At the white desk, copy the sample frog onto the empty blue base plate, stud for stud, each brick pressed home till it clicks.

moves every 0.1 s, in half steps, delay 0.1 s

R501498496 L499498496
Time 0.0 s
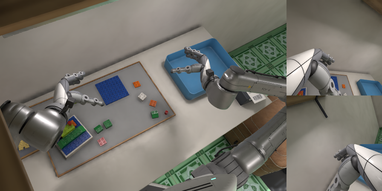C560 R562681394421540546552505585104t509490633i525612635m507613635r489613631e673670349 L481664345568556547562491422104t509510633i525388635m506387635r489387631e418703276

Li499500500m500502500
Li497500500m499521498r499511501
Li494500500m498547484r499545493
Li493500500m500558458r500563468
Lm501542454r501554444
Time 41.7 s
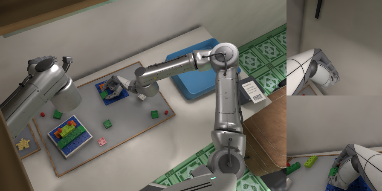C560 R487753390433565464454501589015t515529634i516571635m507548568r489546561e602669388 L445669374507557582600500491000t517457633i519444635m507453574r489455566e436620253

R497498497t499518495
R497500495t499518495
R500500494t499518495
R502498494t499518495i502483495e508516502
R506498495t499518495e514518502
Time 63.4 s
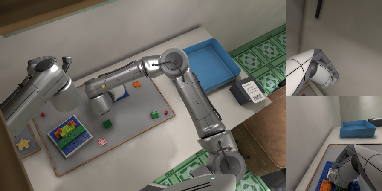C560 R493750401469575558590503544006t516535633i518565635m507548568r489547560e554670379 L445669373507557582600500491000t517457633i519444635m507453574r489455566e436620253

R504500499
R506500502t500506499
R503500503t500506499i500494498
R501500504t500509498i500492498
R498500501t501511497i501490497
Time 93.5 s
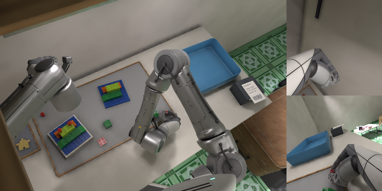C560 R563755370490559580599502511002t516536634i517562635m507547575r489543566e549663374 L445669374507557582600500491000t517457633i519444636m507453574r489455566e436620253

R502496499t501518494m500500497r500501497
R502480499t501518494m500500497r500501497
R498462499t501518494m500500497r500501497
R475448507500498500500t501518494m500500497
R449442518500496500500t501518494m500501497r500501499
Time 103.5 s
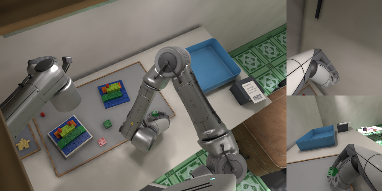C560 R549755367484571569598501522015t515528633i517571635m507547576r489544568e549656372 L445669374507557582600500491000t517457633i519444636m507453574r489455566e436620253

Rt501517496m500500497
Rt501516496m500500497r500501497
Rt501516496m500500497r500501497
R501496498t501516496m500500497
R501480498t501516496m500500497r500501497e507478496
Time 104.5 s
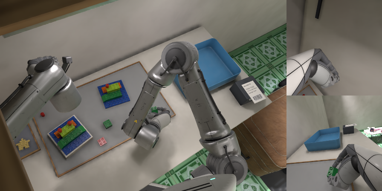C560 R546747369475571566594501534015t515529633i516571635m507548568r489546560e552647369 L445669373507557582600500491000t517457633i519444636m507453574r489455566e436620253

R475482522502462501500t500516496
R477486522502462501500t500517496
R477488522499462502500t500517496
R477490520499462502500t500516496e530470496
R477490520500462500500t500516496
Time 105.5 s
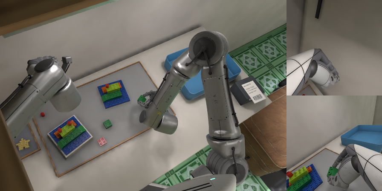C560 R531741380439571534550502587015t515529634i516571635m507548568r489546560e571633370 L445669373507557582600500491000t517457633i519444636m507453574r489455566e436620253

R479496523501462502500t499517495e613524534
R477496522499462502500t499517495e615526526
R474496524500462500500t499516495e613530519
R474496524500460500500t499516495e607534513
R474496526499460502500t499516495e596536508
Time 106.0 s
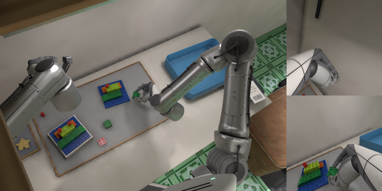C560 R524741385431571511517502599015t515529634i516571635m507548568r489546560e599639377 L445669374507557582600500491000t517457633i519444636m507453574r489455566e436620253

R474496526499460502500t499517496e582536506
R472498525499462502500t498517496e563536506
R469500526499462502500t498516496e546534507
R467500528499464502500t498517495e525528507
R467500528499468502500t498517495e506522508
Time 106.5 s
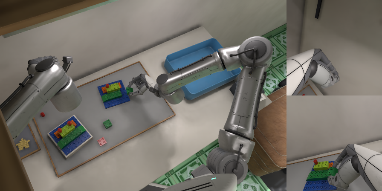C560 R516741391431571486481502598015t515529634i516571635m507548568r489546560e618647378 L445669374507557582600500491000t517457633i519444636m507453574r489455566e436620253

R470500522500474500500t498517495i503484496e493516508
R476500516500482500500t498517495
R487500509499490502500t498516495
Rt498516495
Rt498516495
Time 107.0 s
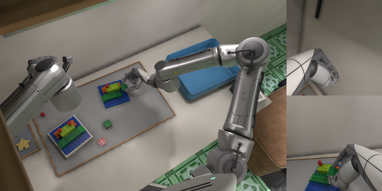C560 R510742395434571474464502593015t515529634i517571635m507548568r489546560e618650379 L445669374507557582600500491000t517457633i519444636m507453574r489455566e436620253

Rt498516495
Rt498516495
R503502497500502500500t498516496
R506506495499504502500t498516496e513522506
R504514495t498516496e512532510
R501518496t498517495e505534512
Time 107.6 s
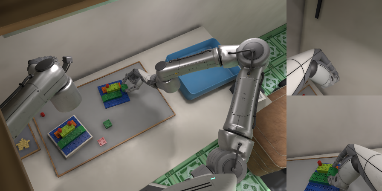C560 R511742395434570474466502594015t515528633i517571635m507548568r489546560e619652380 L445669374507557582600500491000t517457633i519444636m507453574r489455566e436620253

R499520498t498517495e501530511
R501520498t498517495e499532510
R501522498t498517495e503530509
R501520498t498517495e502530509
R501522498t498517495e502532509
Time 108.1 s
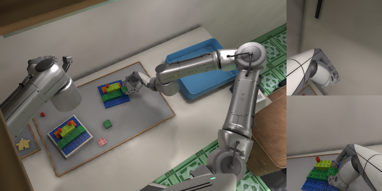C560 R511748395433570475466502594015t515528633i517571635m507548568r489546560e621660382 L445669374507557582600500491000t517457633i519444636m507453574r489455566e436620253

R501520498t498517495e502530509
R499514498t498517495e502524507
R494506498t498517495e498520506
R494502498t498517495e494516505
R497500497t498517496e497512503
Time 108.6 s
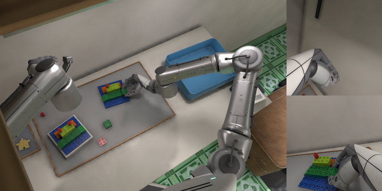C560 R511753395433570475466502594015t515529633i517571635m507548568r489546560e622666384 L445669374507557582600500491000t517457633i519444636m507453574r489455566e436620253

R499500496t498517495e501512502
R502500494t498517495e506512502
R504500495t498517495e504510501
R505498497t498516496e506510500
R504498501t498516496e508510500
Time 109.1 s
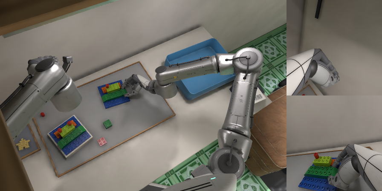C560 R511753395433570475466502594015t515529633i517571635m507548568r489546560e624669384 L445669374507557582600500491000t517457633i519444636m507453574r489455566e436620253

R501500502t498516496e506510502
R498500501t498517495e501510502
R496500501t498517495e497512503
R496504499t498517495e497512503
R499508496t498517495e503518503
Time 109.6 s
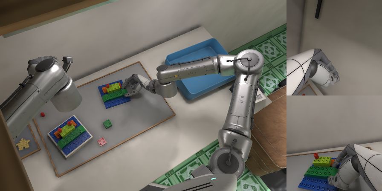C560 R511753395433570474466502594015t515528633i517570635m507548568r489546560e626671384 L445669374507557582600500491000t517457633i519444636m507453574r489455566e436620253

R499510496t498517495e503522503
R499514496t498516496e501524504
R499518496t498516496e501524504
R499518498t498516496e499524504
Rt498516496
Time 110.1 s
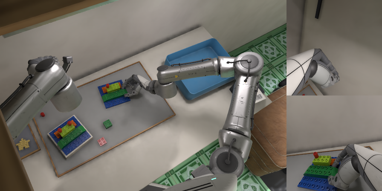C560 R511754395433570475466501594015t515529633i518571635m507548568r489546560e627676384 L445669373507557582600500491000t517457633i519444636m507453574r489455566e436620253

R499514496t501516496
Rt501516496
Rt501516496i501484495
R499512496t501512497i501488496
R501506498t500504499i500496499
R502498499t500499500i501500500
R502496499
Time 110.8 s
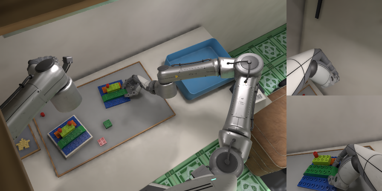C560 R511755395433570474466501594015t515529633i518571635m507548568r489546560e628676384 L445669374507557582600500491000t517457633i519444636m507453574r489455566e436621253

R502490499t500499500i500501500
R506474500
R506454500t500498500i500503500
R485436494499496502500t499493500i500508500m500499504r500499503
R458430486499490504500t499492500i499509500m500499507r500498506
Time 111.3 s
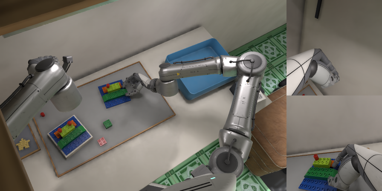C560 R512750396433570475466502594018t515526633i518573635m507548568r489546560e629672383 L445669374507557582600500491000t517457633i519444636m507453574r489455566e436621253

R433432478499486504500i499507500m500498508r500497507
R416442473498486501500t500497501i499503500m499500507r500498507e418446509
R407454470498484501500m499500505e403450509
R403464469497482503500i499501500r500500503e398456505
R401476468498480506500m500500502e391466501
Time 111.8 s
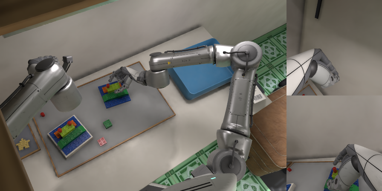C560 R495734390435568466456503590030t513518634i517582635m506547578r489543570e614659384 L445669374507557582600500491000t517457633i519444636m507453574r489455566e436620253

R399482468498480506500
R399490468497482503500
R397496467497482503500
R397504467498480506500
R397510467498480506500
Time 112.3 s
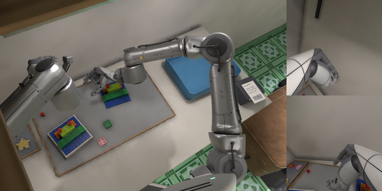C560 R468731382440564453440503580031t513518634i516583635m506547580r489543571e583648380 L445669374507557582600500491000t517457633i519444636m507453574r489455566e436620253

R399518468497482503500
R401524466497482503500
R405534468498484506500
R409542471498486506500
R420550474497488503500
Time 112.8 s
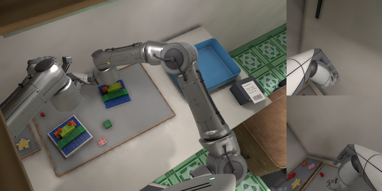C560 R441736374447561441427502568031t513518634i516583635m506547580r489543571e550651370 L445669373507557582600500491000t517457633i519444636m507453574r489455566e436620253

R433552478498490501500
R455548484499494502500
R472540490499496502500
R488524497
R498508499499502502500
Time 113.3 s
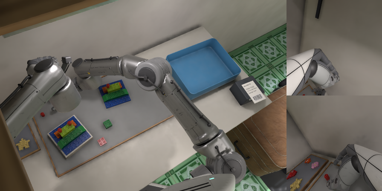C560 R425748369452559435420502560031t513518634i516583635m506547580r489543571e533666363 L444669373507557582600500491000t517457633i519444636m507453574r489455566e436620253

R504498501
hold
R503502497t500502500i500499500
R495510488t501505500i500495500
R488518478t501508500i500492500
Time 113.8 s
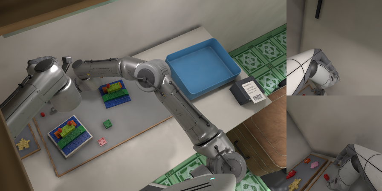C560 R425749369451559435421502561030t513518634i516583635m506547580r489543571e533668364 L445669373507557582600500491000t517457633i519444636m507453574r489455566e436620253

R484522470t501505500i500490500
R484522470t501504500i500496500
R487518475t501503500i500496500
R492512485502500501500t501504500
R498506491t501508498i501491498m500500499
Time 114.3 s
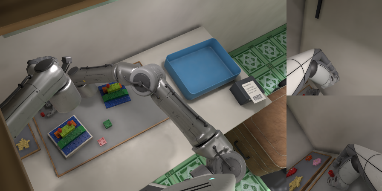C560 R420755362452559435421502561018t515526634i516574635m507547580r489543571e529672362 L444669373507557582600500491000t517457633i519444636m507453574r489455566e436620253

Rt500501500i500499500m500501500
Rt500504499i500496499
Rt501513497i502488497m500500498r500501498
Rt500499501i500502501m500500501r500500501
Rt499495501i499506501r500500501
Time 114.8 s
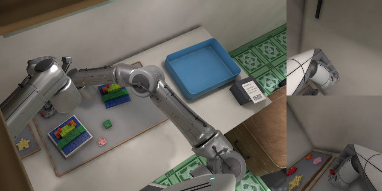C560 R420756361452559435421501561007t516534633i517566634m507547579r489543570e529673361 L445669373507557582600500491000t517457633i519444636m507453574r489455566e436620253

R502496499t499492502i498509502
Ri499503500
Rt500499500
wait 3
Rt501504500i500498500
Rt501505500i500497500
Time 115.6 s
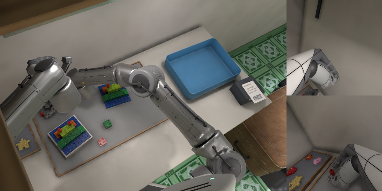C560 R420756361452559435421501561014t515529634i517572635m507547581r489543571e529673361 L445669373507557582600500491000t517457633i519444636m507453574r489455566e436620253

Ri500497500
Rt501504500i500496500
Rt501503500i500496500
Rt501503500i500496500
Rt500503500i500496500
